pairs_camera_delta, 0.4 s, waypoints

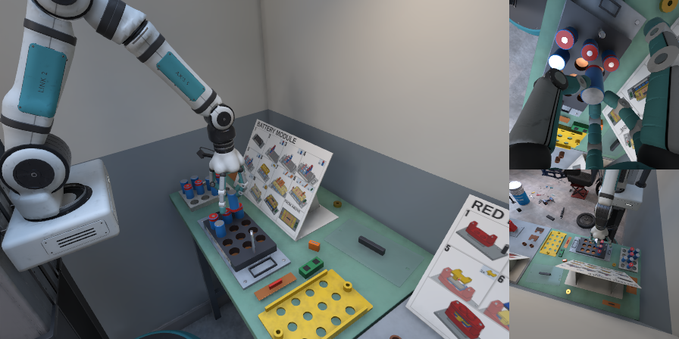R -72 70 899, 10 87 49, 99 -14 3, 25, tips 0 -21 146, 89 -29 145, 12 16 146, -12 18 146, -89 -29 145. Base. Camera 656, -10 -87 -49

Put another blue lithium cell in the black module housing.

position x=-3 y=+55 z=-2 rotation rx=+1.4 ry=+12.0 rz=+7.1 grip=-15 thumb thumb_x=+0 thumb_y=+18 thumb_z=-9 index index_x=+0 index_y=+0 index_z=+0 middle middle_x=-8 middle_y=-11 middle_z=-7 ring ring_x=+8 ring_y=-15 ring_z=-9 little little_x=+0 little_y=+0 little_z=+0 | base forward=+0 left=+0 turn_left=+0.0
